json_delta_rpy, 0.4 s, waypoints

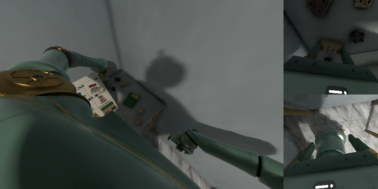R 321 -70 724, 0 0 -100, 0 -100 0, 110. L 334 639 780, -8 5 -100, -55 -84 0, 62. Base. Head 40 54. Camera 108 47 1404, 44 37 -81, 64 -77 0

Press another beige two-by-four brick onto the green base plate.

{"right": {"position": {"x": 0.1, "y": -0.1, "z": 0.0}}, "left": {"position": {"x": 9.5, "y": -13.7, "z": 31.5}, "rotation": {"roll": 0.0, "pitch": 0.1, "yaw": 2.4}, "grip": 0.48}, "head": {"pan": -0.1, "tilt": 0.0}}
